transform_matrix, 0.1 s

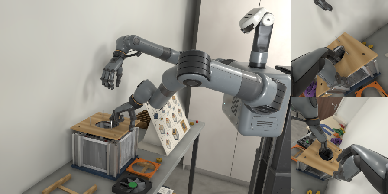R 639 -221 352, 0 0 -100, 50 86 -1, 35, tips 17 21 124, 26 73 125, 6 72 125, -15 72 121. L 574 -54 207, 1 -1 -100, -92 40 -1, 54, tips 17 -12 123, 27 -82 125, 6 -82 125, -14 -43 57. Base. Camera 502 1084 697, -1 -96 -29, -100 0 6
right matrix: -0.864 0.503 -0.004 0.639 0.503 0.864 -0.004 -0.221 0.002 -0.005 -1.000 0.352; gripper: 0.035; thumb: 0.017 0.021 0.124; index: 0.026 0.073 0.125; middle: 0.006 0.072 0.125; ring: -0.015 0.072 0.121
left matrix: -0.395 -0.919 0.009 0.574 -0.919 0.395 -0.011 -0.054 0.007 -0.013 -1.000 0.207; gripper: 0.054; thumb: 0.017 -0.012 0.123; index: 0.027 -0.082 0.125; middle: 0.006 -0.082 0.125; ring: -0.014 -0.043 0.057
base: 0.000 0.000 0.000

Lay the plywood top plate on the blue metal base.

right matrix: -0.864 0.503 -0.004 0.639 0.503 0.864 -0.004 -0.221 0.001 -0.005 -1.000 0.352; gripper: 0.034
left matrix: -0.404 -0.914 0.022 0.574 -0.915 0.404 -0.018 -0.054 0.008 -0.028 -1.000 0.201; gripper: 0.039; thumb: 0.021 -0.046 0.115; index: 0.026 -0.064 0.122; middle: 0.006 -0.064 0.120; ring: -0.013 -0.043 0.057
